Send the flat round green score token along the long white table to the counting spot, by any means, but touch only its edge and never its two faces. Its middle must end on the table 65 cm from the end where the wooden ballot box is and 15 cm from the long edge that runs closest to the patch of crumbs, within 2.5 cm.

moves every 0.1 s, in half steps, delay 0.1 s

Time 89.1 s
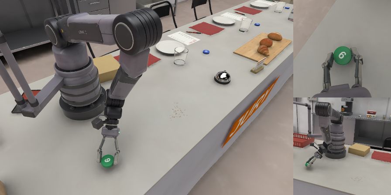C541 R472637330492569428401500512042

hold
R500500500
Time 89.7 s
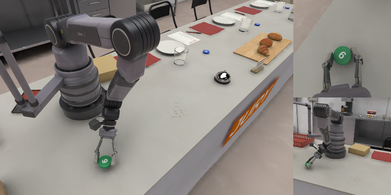C541 R470638330491569429401500512042

R502518498
R502516500
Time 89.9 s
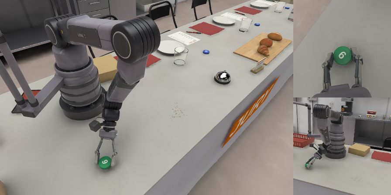C541 R470640330491569429401500512042

R500512500
R500508500
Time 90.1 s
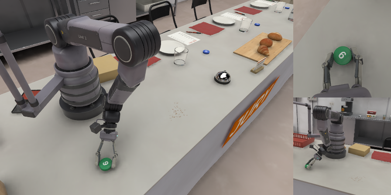C541 R470641330491569429401500512042

hold
hold
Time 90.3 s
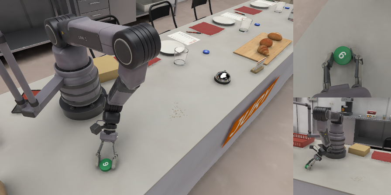C541 R470642330491569429401500512042

R500500500500500500514
hold
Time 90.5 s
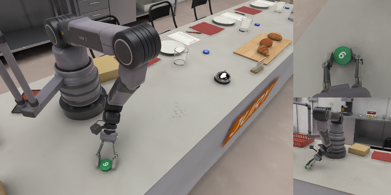C541 R470642330491569429401500512042

hold
hold
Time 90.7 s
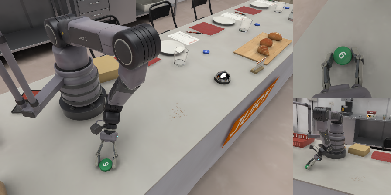C541 R470642330491569429401500512047

hold
hold
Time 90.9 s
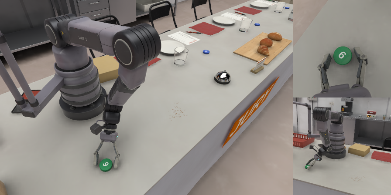C541 R470642330491569429401500512056

R500498500500500500536
R500480500
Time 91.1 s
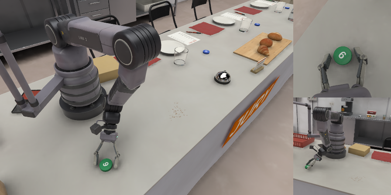C541 R470642330491569429401500512056

R500460500
R500442500
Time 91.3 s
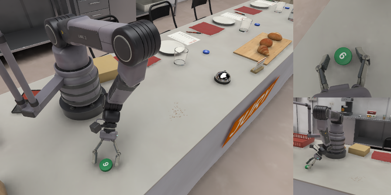C541 R470638330491569429401500512071

R500434500
R500442500
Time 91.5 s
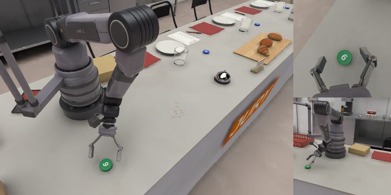C541 R470632330491569429401500512084

R500456500
R500476500
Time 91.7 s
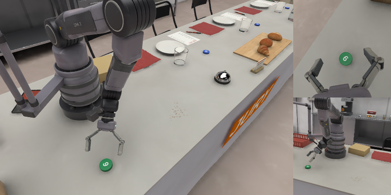C541 R470627330491569429401500512092

hold
hold
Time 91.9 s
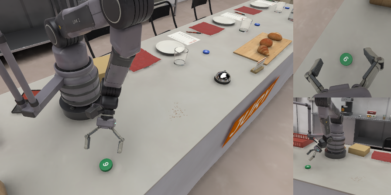C541 R470625330491570429401500512092

hold
hold
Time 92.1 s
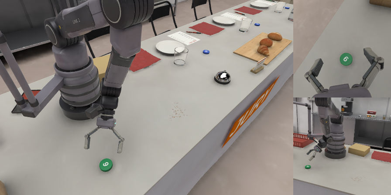C541 R470625330491569429401500512092

hold
hold
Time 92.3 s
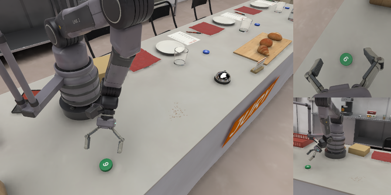C541 R470625330491569429401500512092

hold
hold
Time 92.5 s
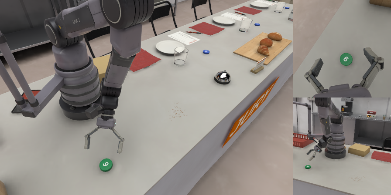C541 R470625330491569429401500512092

hold
hold
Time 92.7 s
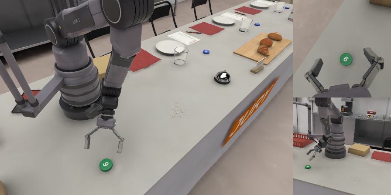C541 R470625330491569429401500512092

done
